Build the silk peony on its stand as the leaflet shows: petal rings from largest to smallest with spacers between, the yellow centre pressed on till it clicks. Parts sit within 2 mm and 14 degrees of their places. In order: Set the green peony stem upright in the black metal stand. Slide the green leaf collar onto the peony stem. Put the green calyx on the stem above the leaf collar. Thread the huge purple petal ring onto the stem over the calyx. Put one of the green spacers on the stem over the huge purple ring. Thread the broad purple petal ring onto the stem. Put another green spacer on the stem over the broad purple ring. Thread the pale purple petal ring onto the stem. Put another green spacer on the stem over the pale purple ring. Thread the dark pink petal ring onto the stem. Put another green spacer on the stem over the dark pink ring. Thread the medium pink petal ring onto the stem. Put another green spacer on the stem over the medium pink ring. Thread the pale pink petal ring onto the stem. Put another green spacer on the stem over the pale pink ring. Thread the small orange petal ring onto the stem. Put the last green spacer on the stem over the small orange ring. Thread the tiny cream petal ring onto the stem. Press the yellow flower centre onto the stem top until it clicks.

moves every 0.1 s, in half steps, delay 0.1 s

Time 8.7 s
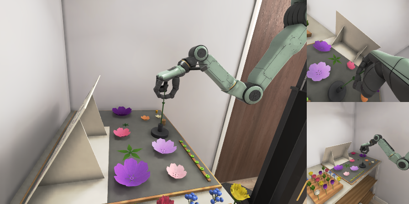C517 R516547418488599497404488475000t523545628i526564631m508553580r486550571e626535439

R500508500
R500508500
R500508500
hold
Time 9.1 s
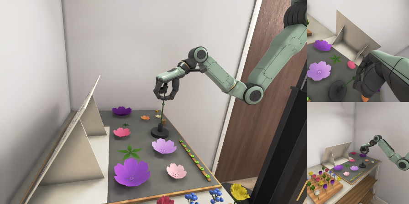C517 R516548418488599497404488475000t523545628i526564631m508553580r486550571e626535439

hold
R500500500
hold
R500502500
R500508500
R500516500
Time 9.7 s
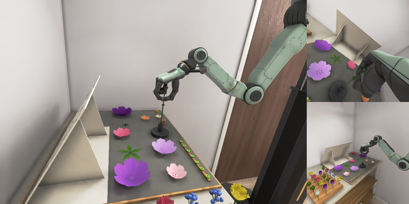C517 R516549418488599497404488475000t523545628i526564631m508553580r486550571e627535439

R502522500
R502524500
R500522500
R500518500
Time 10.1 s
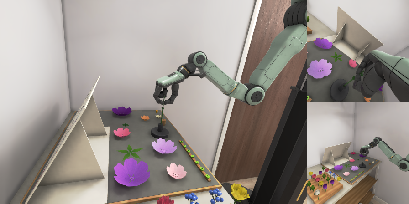C517 R516554418488599497404488475000t523545628i526564631m508553580r486550571e629536439

R500512500
R500506500i500498499
Rt500501500i500499500
Rt500499500i500501500
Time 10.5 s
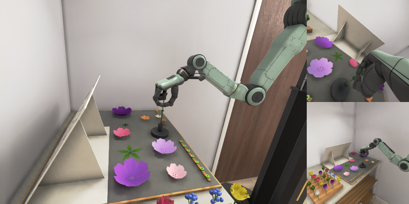C517 R516556418488599497404488475000t523545628i525564631m508553580r486550571e630536439

hold
Rt500499500i500501500
Rt500499500i500501500
Rt500496500i500503500
Rt500493500i499508500m500500503r500499502
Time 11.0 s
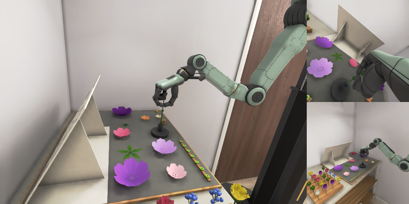C517 R516556418488599497404488475000t522544629i525566631m508553580r486550571e630536439

Rt500494500m500499506r500499505
Rt500498500m500500506r500499506
Ri499502500m500500505r500499505
Rm500500504r500499504
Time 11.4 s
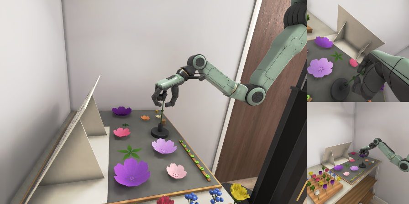C517 R516556418488599497404488475006t522538629i524573631m508552585r486549576e630536439

R500498500
R500484500
R500468500t500499500i500501500
R502452500t500497500i500503500
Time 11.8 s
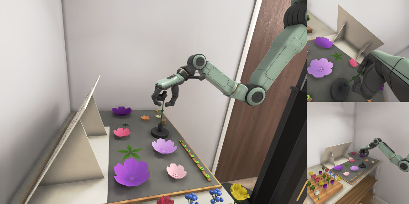C517 R516555418488599497404488475006t522539629i524574631m508552589r486548580e629536439

R503448497
R510460486501500496500
R517478471501500494500
R521504456501500494500
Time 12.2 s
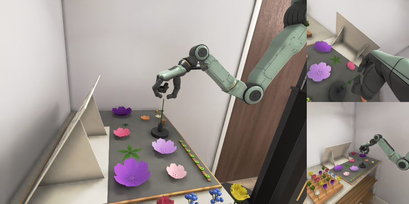C517 R517545417489599497404489475010t522536629i524577631m508552589r486548580e625534438

R524526444501500494500
R527544433501500494500
R527552424501500496500
R528558422501500496500
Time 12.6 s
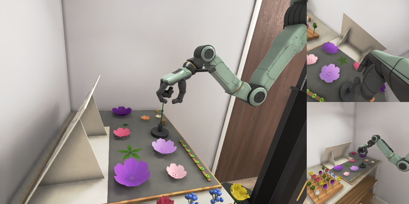C517 R523549405493600499403493475010t522536629i524577631m508552589r486548580e628535434

R530560423501500494500
R530560421500498494500
R528560422499498496500
R526556428501500496500
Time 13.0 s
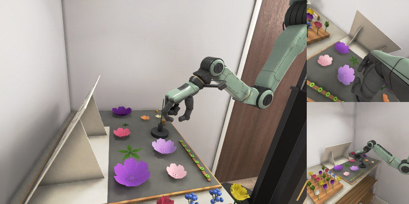C517 R529562388497600500403497474010t522536629i524577631m508552589r486548580e633537429

R524548436501500496500
R519538449499500498500
R513526464
R506514483
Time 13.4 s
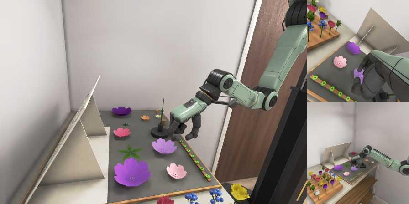C517 R534573374500600500403500474010t522536629i524577631m508552589r486548580e636537426

hold
hold
hold
hold
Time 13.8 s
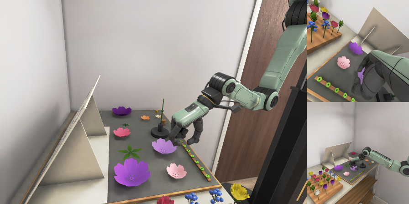C517 R535575372500600500403500475010t522536629i524577631m508552589r486548580e636537425

hold
B506500500
B518500500
B530500500
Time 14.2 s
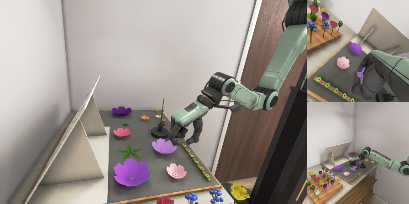C517 R534575372500600500403500474010t522536629i524577631m508552589r486548580e635537425

B540500500
R494504500 B548500500
B553500500
B555500500
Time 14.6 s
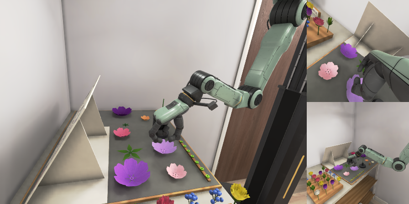C517 R515575374500600500403500475010t522536629i524577631m508552589r486548580e619537428

B554500500
B550500500
B543500500
B533500500
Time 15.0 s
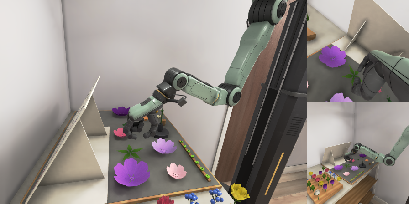C517 R492575377500600500403500474010t522536629i524577631m508552589r486548580e596537431

B521500500
B509500500
hold
hold
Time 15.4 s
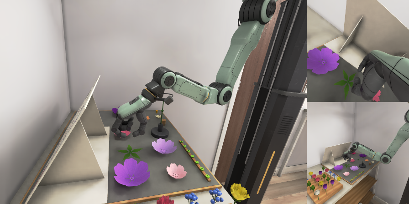C517 R484575378501600500403500474010t522536629i524577631m508552589r486548580e586537432

hold
hold
hold
hold
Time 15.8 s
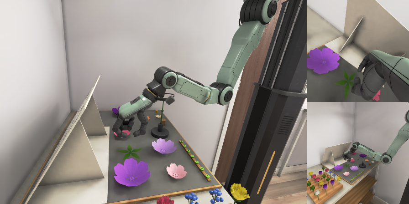C517 R485575378500600500403500474010t522536629i524577631m508552589r486548580e586537432

hold
R502514500
R500530500
R500536500
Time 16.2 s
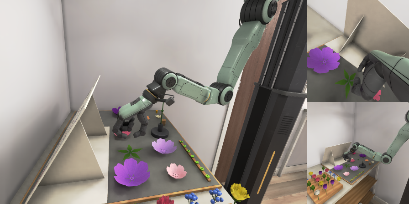C517 R485577378500600500403500474010t522536629i524577631m508552589r486548580e586537432

R502530500
R502518500
hold
hold
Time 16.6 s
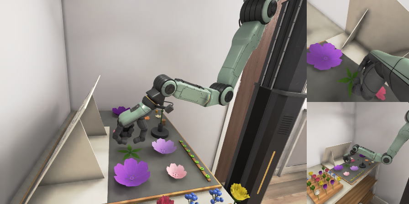C517 R485583378500600500403500474010t522536629i524577631m508552589r486548580e587538433

hold
R500514500
R502528500
R502538500
R502538500
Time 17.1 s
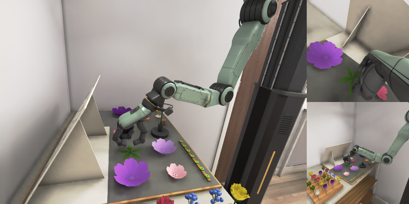C517 R485586378500600500403500474010t522536629i524577631m508552589r486548580e588538433

R502532500
R500522500
hold
R500502500
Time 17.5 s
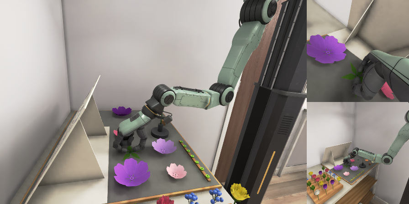C517 R485592378500600500403500474010t522536629i524577631m508552589r486548580e588538433

Rt500502500i500498500
Rt500505500i500495500
hold
Ri500495500
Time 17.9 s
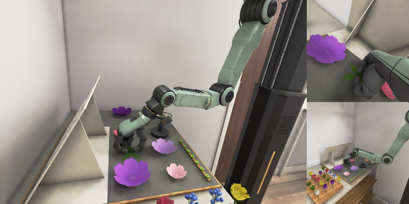C517 R485593378500600500403500474005t522539629i524574631m508552589r486548580e588538433

Ri501495500
Ri501495500
Rt500502500i501495500
Rt500499500i500495500
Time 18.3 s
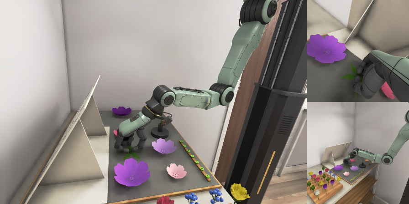C517 R485593378500600500403500475000t522541629i525568630m508552589r486548580e588538433

Ri500495500
Rt500502499i500499499
Rt500505498i500498498m500500496r500500497
Rr500500496
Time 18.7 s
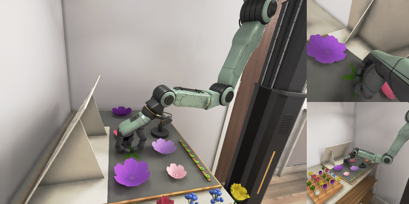C517 R485593378500600500403500474000t522540629i525566630m508552589r486548580e588538433

Rt501506498i501497499
Rm500500496r500500496
Rm500500496
R500498500m500500496r500500497
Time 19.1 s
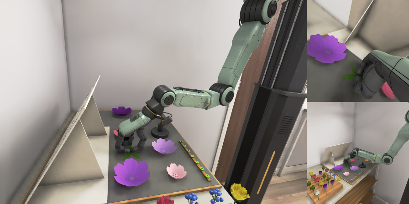C517 R485593378500600500403500474000t522541629i525566631m508553584r486548574e588538433

R498494500t500505498m500500496r500501497
R498480500
R500462502
R509442515m500501498r500501498
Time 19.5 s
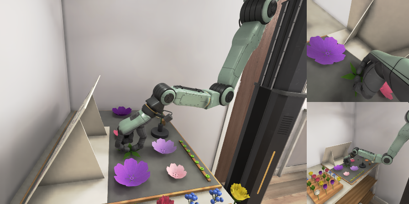C517 R485590378500600500403500474000t522541629i525567631m508553579r486549571e588538433

R515428529
R522416543
R528412552
R531412557
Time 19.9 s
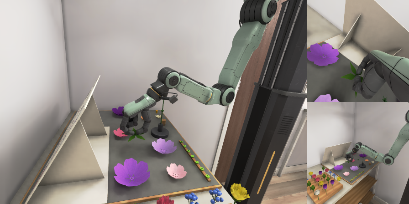C517 R489573385500600499403499475000t522541629i525567631m508554578r486550569e591539435

R531410557
R532412560
R534414560
R536422561
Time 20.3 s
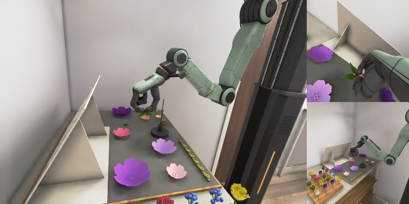C517 R496554398499600499403499475000t522541629i525567631m508554578r486550569e593540439

R538434561
R545458561
R549482560
R543500550
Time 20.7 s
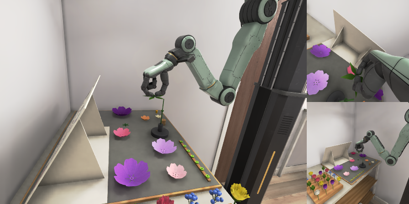C517 R505542411499600499403499474000t522541629i525567631m508554578r486550569e595541442

R532510537
R516508520
R505504505
R500502500
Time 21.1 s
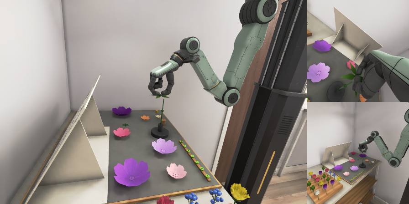C517 R511543418500600499403500474000t522541629i525567631m508554578r486550569e602542445

hold
R502500500
R512500501
R522502501
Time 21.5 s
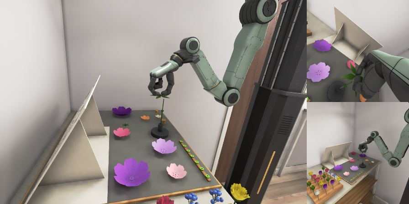C517 R512543418500600500403500474000t522541629i525567631m508554578r486550569e602542445

R525504500
R518502501
R510504500
R502506500
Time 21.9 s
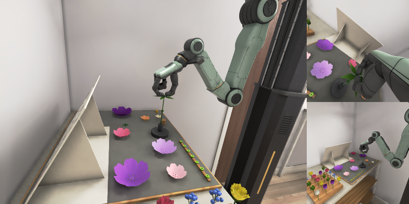C517 R516544418500600500403500474000t522541629i525567631m508554578r486550569e607542446

R498506500
R500506500
R500506500
R500506500
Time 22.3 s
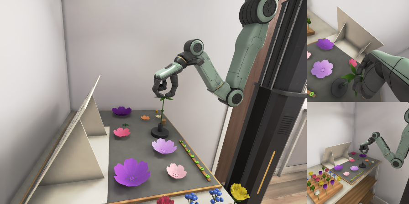C517 R516545418500600500403500474000t522541629i525567631m508554578r486550569e608542447

R498506501
R498506501
R500508500
R500508500
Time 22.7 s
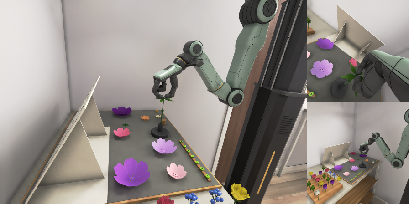C517 R516546418500600500403500474000t522541629i525567631m508554578r486550569e609542447

hold
hold
hold
R500518500
R502536500
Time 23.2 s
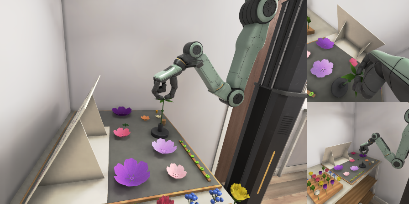C517 R516547418500600500403500474000t522541629i525567631m508554578r486550569e610543447

R502544500
R501544502502500500500
R500540502
R500532500t501503499r500501500
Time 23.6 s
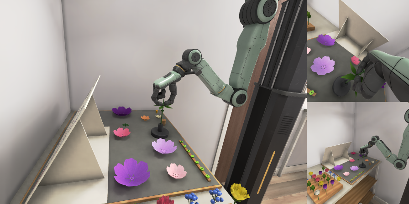C517 R516556419500600500403501474000t522541629i525567631m508554578r486550569e615543448

R500520500t500501499i500499499r500501500
Rt500499500i500501500r500499500
Rr500499500
Rt500499500i500502500
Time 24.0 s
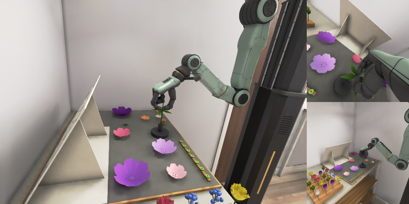C517 R516561419500600501403500474000t522541629i525567631m508554578r486551569e618543449

Rt500497500i499506500m500499504r500499504
Rt500494500i499508500m500500507r500499507
Rt500496500m500500507r500499507
Rt500499500i499503500m500500507r500500506
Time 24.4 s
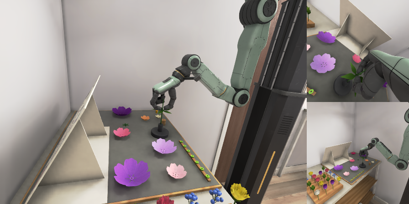C517 R516560419500600501403500474006t522538629i524572631m508553581r486549573e618543449

Rm500499505
R500496500
R500484500m500500502r500500501
R500466500
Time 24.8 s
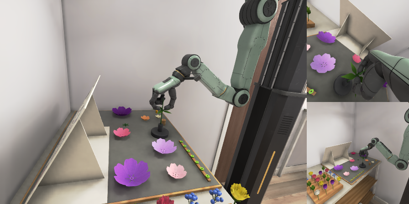C517 R516560419500600501403500474008t522537629i524575631m508552588r486549579e618543449

R500448500
R500438500t500499500i500502500
R499440506
R495454513
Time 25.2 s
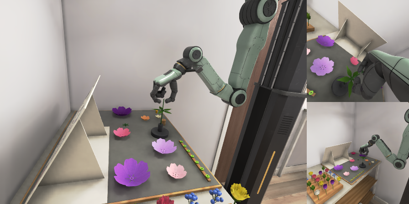C517 R516550419500600500403500474008t522537629i524576631m508553589r486549579e612543447

R481478518
R464504522
R445528523
R434546525
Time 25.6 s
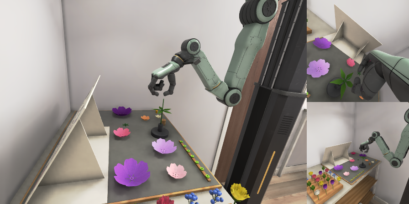C517 R512545422500600500403500474010t522536629i524577631m508553589r486549579e605542446

R426556523
R424562524
R422562524
R422564522
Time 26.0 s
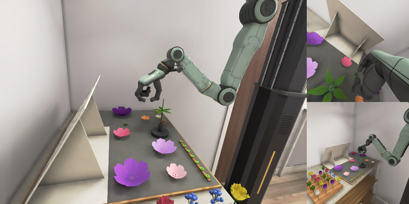C517 R496556428501600501403501474010t522536629i524577631m508553589r486549579e598541447

R422566522
R425566520
R432564518
R442560516
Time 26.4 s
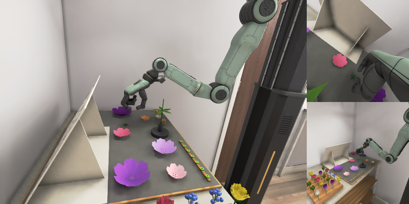C517 R479570432502600500403502474010t522536629i524577631m508553589r486549579e588539447

R464552512500502502500
R483540504
R496524501
hold
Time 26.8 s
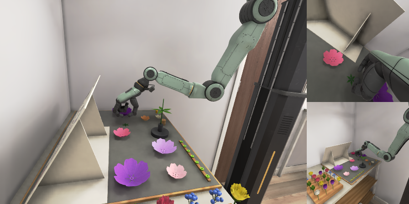C517 R471582435502600500403502475010t522536629i524577631m508553589r486549579e583537448

hold
hold
R500514500
R500528500
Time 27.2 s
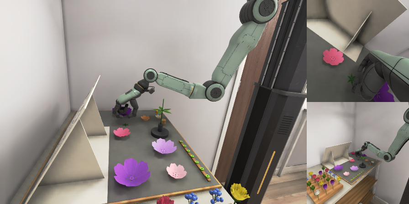C517 R471583435501600500403501475010t522536629i524577631m508553589r486549579e583538448

R500536500
R500538500
R500532500500500502500
R500520500
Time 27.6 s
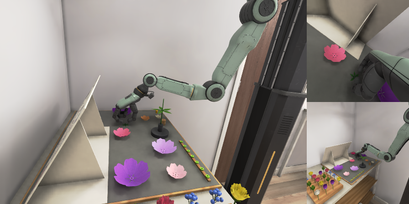C517 R471590435501600500403501475010t522536629i524577631m508553589r486549579e584538448

R500510500
R500502500
hold
Rt500502500i500498500
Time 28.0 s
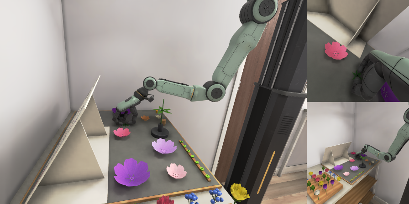C517 R470593435500600500403500475010t522536629i524577631m508553589r486549579e584538448

Rt500505500i500494500
hold
Ri501494500
Rt500496499i500499499
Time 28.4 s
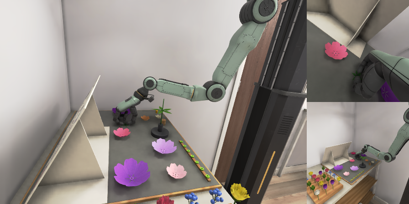C517 R471593435500600500403500475004t522540629i524573631m508553589r486549579e585538448

Rt501499499i501497498m500500499r500500499
Rt501501498i501496497m500499496r500500496
hold
Ri500497499m500500496r500500496
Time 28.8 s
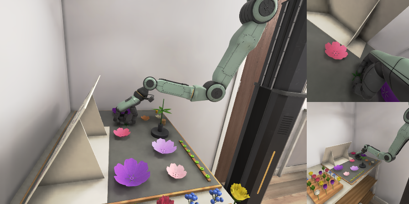C517 R470593435500600500403500475005t522538628i524571630m508552588r486549578e585538448

R500498500t500503499m500500496r500500497
R500494500i500497499m500500496r500500497
R500480500i501496499m500500496r500501497
R502464500
